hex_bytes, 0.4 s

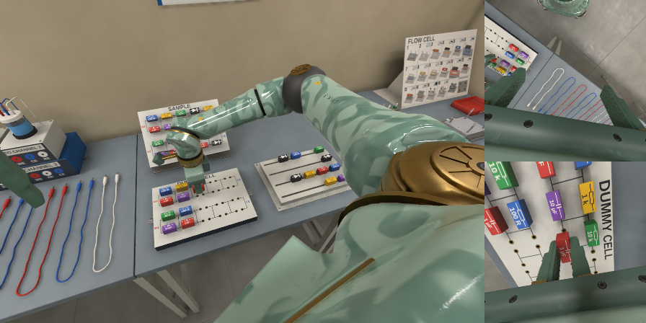R -138 527 397, 0 100 0, -31 0 95, 16. L -266 182 86, 0 100 0, -72 0 -69, 110. Base. Head -44 46. Camera 596, 0 72 69, 100 0 0

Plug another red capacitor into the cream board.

7F87FA830800800800FFF800800800800800800000800800800800800
